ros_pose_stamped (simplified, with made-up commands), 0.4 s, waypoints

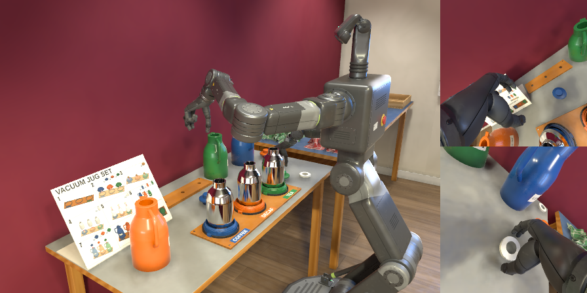R 489 -363 20, -1 0 -100, 100 0 -1, 74, tips 15 2 125, 24 91 125, 6 91 126, -10 40 66, -21 39 59. L 481 339 403, 1 -1 -100, -100 0 -1, 67, tips 15 -6 124, 24 -88 125, 6 -88 125, -10 -41 66, -22 -39 60. Base. Camera -417 1425 811, 56 -76 -33, -81 -59 -2
right_pose: {position: {x: 0.4895, y: -0.3632, z: 0.0201}, orientation: {x: -0.706, y: -0.708, z: 0.002, w: 0.004}}
right_gripper: {position: 0.0744}
right_thumb: {thumb_x: 0.0148, thumb_y: 0.0020, thumb_z: 0.1245}
right_index: {index_x: 0.0237, index_y: 0.0914, index_z: 0.1253}
right_middle: {middle_x: 0.0061, middle_y: 0.0913, middle_z: 0.1256}
right_ring: {ring_x: -0.0095, ring_y: 0.0402, ring_z: 0.0657}
right_little: {little_x: -0.0215, little_y: 0.0387, little_z: 0.0592}
left_pose: {position: {x: 0.4813, y: 0.3393, z: 0.4027}, orientation: {x: 0.707, y: -0.707, z: 0.004, w: 0.000}}
left_gripper: {position: 0.0668}
left_thumb: {thumb_x: 0.0148, thumb_y: -0.0058, thumb_z: 0.1244}
left_index: {index_x: 0.0242, index_y: -0.0877, index_z: 0.1251}
left_middle: {middle_x: 0.0065, middle_y: -0.0876, middle_z: 0.1254}
left_ring: {ring_x: -0.0098, ring_y: -0.0405, ring_z: 0.0662}
left_little: {little_x: -0.0215, little_y: -0.0388, little_z: 0.0598}
base: {forward: 0.0000, left: 0.0000, turn_left: 0.000}

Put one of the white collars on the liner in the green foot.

right_pose: {position: {x: 0.4905, y: -0.3633, z: 0.0180}, orientation: {x: -0.706, y: -0.708, z: 0.001, w: 0.003}}
right_gripper: {position: 0.0739}
right_thumb: {thumb_x: 0.0150, thumb_y: 0.0027, thumb_z: 0.1245}
right_index: {index_x: 0.0237, index_y: 0.0916, index_z: 0.1252}
right_middle: {middle_x: 0.0061, middle_y: 0.0914, middle_z: 0.1257}
right_little: {little_x: -0.0213, little_y: 0.0387, little_z: 0.0593}
left_pose: {position: {x: 0.4812, y: 0.3392, z: 0.4027}, orientation: {x: 0.707, y: -0.707, z: 0.004, w: 0.000}}
left_thumb: {thumb_x: 0.0148, thumb_y: -0.0061, thumb_z: 0.1244}
left_index: {index_x: 0.0242, index_y: -0.0879, index_z: 0.1251}
left_ring: {ring_x: -0.0098, ring_y: -0.0406, ring_z: 0.0654}
left_little: {little_x: -0.0214, little_y: -0.0388, little_z: 0.0598}
base: {forward: 0.0000, left: 0.0001, turn_left: 0.000}
